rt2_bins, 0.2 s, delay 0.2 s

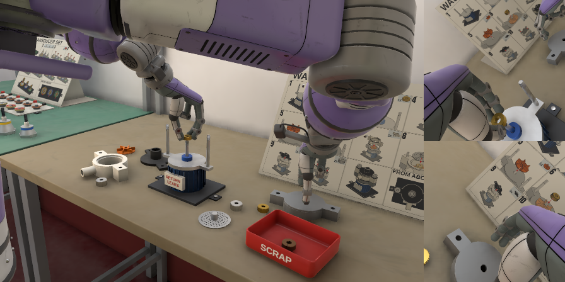R 550 -268 52, 0 0 -100, 91 41 0, 72, tips 15 4 124, 23 91 125, 6 91 126, -10 40 66. L 469 3 140, 0 1 -100, -94 34 0, 14, tips 15 -33 124, 24 -62 125, 6 -60 125, -10 -43 56. Base. Camera -167 -525 416, 77 55 -33, 59 -81 3

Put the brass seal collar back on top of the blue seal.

0 128 128 128 128 128 128 0 128 128 128 128 131 126 128 128 128 128 128 128 128 128 125 128 128 128 255 128 128 128 128 128 128 128 128 128 128 128 128 128 128 128
